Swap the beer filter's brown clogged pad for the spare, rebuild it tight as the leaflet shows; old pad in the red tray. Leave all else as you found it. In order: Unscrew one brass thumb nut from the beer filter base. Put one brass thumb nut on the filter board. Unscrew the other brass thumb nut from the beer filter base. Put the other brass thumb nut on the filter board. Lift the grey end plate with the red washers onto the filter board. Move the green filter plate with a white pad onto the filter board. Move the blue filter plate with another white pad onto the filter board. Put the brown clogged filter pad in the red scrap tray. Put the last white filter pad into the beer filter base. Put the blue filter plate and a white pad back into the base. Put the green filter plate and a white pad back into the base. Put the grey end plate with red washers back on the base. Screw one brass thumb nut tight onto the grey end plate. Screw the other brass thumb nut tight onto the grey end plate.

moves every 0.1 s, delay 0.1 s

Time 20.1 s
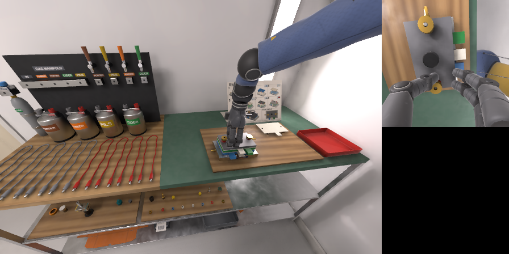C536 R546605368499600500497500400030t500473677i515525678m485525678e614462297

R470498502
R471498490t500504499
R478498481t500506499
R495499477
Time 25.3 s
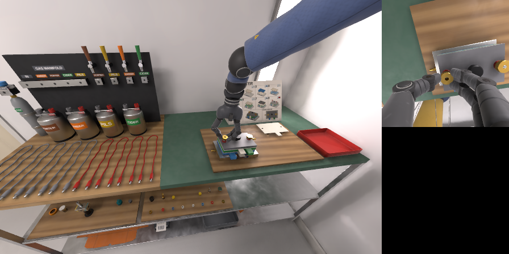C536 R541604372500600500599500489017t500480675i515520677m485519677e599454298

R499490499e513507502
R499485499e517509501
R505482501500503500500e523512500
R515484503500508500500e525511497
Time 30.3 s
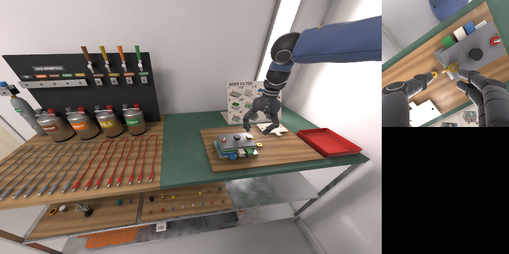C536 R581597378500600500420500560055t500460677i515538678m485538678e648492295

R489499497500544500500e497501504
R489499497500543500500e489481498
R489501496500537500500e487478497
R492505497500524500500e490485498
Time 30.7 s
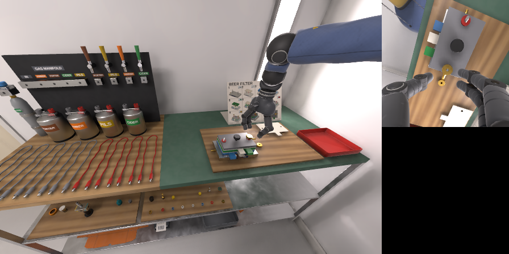C536 R576598377500600500466500594055t500460677i515538678m485538678e645489295

R496509499500512500500e494492499
Re498497500
R499500499500501501500
hold
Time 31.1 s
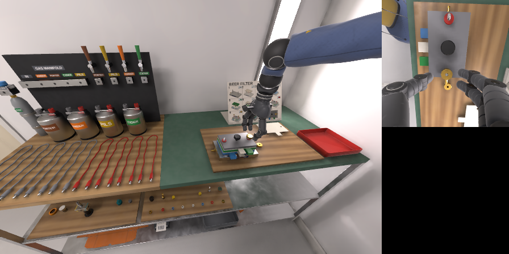C536 R575600376501600500489500599055t500460677i515538678m485538678e642484295

hold
R498506500t500507500i500494500m500493500
R498513500t500512500i500488500m500487500
R499515499t500513500i500488500m500487500
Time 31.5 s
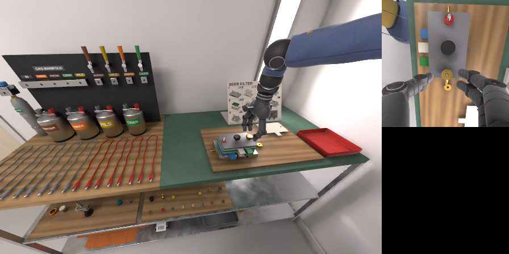C536 R575601376500600500489500599052t500462677i515536678m485536678e643485295

R499511499t500513500i500488500m500487500
Rt500513500i500488500m500487500
Rt500507500i500488500m500494500
Rt500501500i500499500m500497499
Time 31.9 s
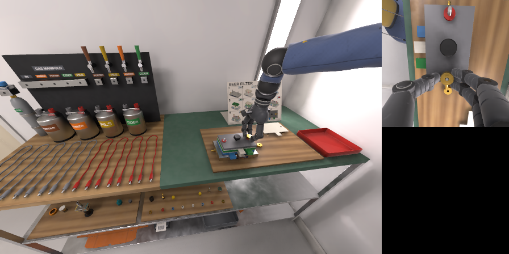C536 R575606376500600500489500599019t500479678i515521679m485521679e643488296

Rt500512494i500492496m500489495
R499499499500499499500t500524488i500483492m500480491
R499499499500495499500t500531483i500476489m500474488e498498500
R499498499500487500500
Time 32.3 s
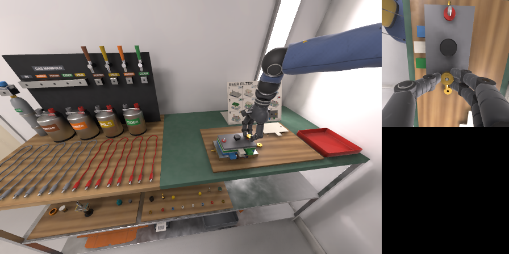C536 R575607376500600500487500599016t500481676i515520678m485520678e643487297

R499498500500477500500t500530485m500474489
R499498500500465500500e496492499
R499497500500456500500
R499497500500452500500e493489498
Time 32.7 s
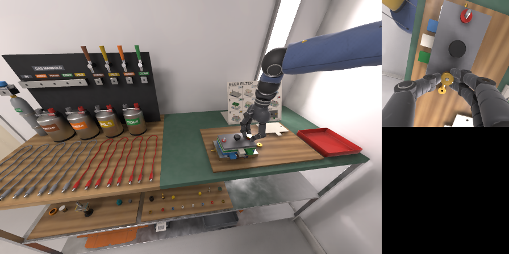C536 R575607376500600500457500590016t500481676i515520678m485519678e642485296

R499497500501451500500
R498497500501451500500e491488498
R498497500500451500500
R497497500500451500500e489488500
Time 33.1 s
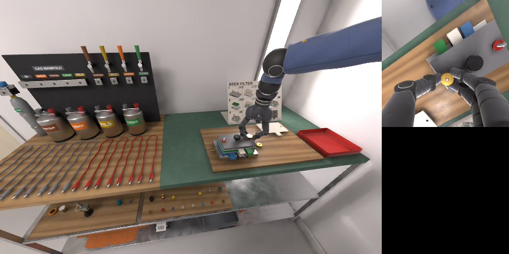C536 R575607377500600500408500540016t500481676i515520678m485519678e639480294

R497498500500450500500
R497497500501449500500e488488500
R497497500501449500500
R497497499501449500500e488488499
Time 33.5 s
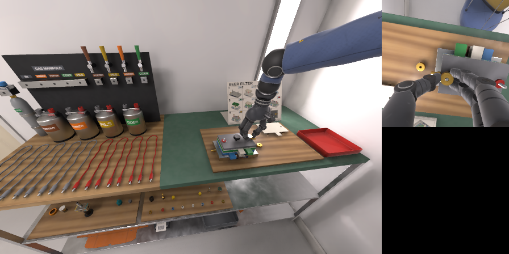C536 R575607377500600500409500459016t500481676i515520677m485519678e633473294

R496497499500449500500
R496498499500449500500e486488500
R496497499501449500500e485487499
R497497498501452500500e486488499
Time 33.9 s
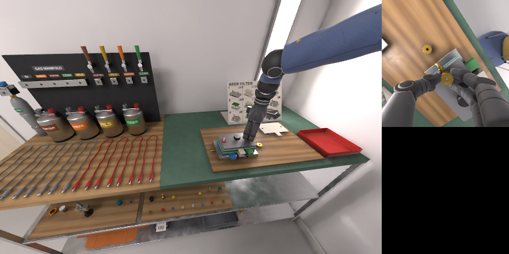C536 R575607378500600500453500412016t500481676i515520677m485519678e628469293

R497497498500470500500
R498498498500489500500
hold
hold
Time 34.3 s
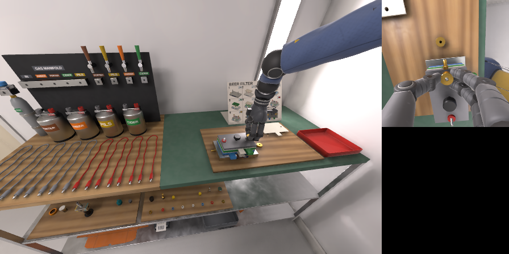C536 R575606378500600500497500400016t500481676i515519677m485519678e624465292

R501498496t500523489i500483493m500481492e507506500
R502498493t500508497i500494498m500493498e513509499
R495498491t500499500i500501500m500501500e515513502
R486498488t500500499i500503500m500503500e514517506
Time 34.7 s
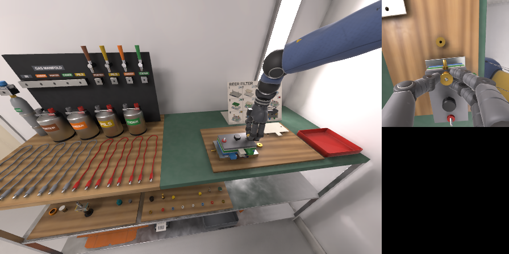C536 R575606377499600501497501400018t500477677i515518677m485518678e629467292

R478499483t500501499i500505501m500505501e513518507
R478500479t500503498i500506500m500506500e508512504
R493499476t500503498i500504500m500505500
R511499477t500502499
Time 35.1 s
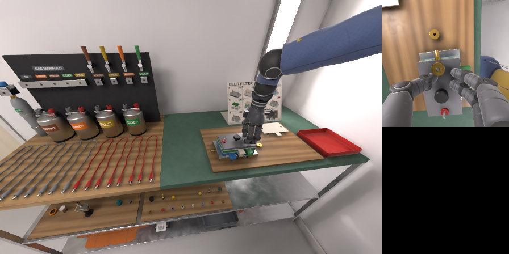C536 R568606371500600501497501400028t500472677i515523678m485522678e632471293

R522499485t500499500i500501501e525511486
R528500496e527519491
R528500509e519518498
R522501519t500492502e506511504
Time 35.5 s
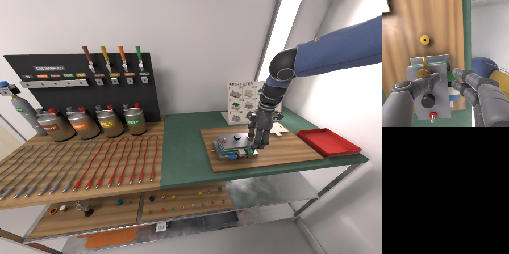C536 R576606366499600501498501400024t500479675i515525678m485525678e641474287

R503500523t500491503
R485499521t500496502
R474498512t500499501
R471498502
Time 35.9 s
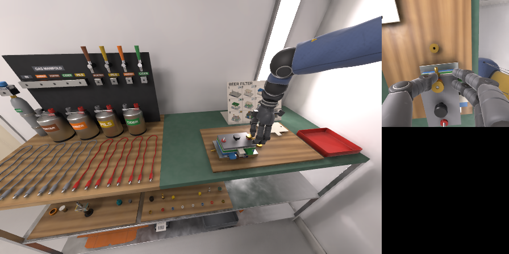C536 R579606374499600500497500400032t500471677i515525678m485525678e639477291

R472498490t500504499
R477498482t500506498
R494499477t500507498e506498492
R511499478
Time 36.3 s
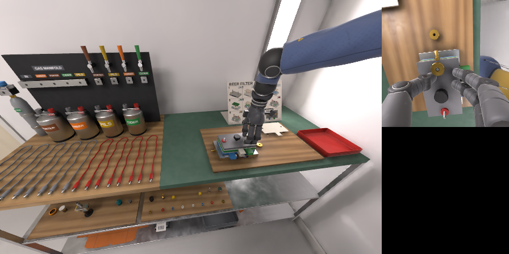C536 R568606370500600500497500400031t500472677i515525678m485525678e637475293

R522499485t500502499
R529500495
R528500509
R521500519t500493503
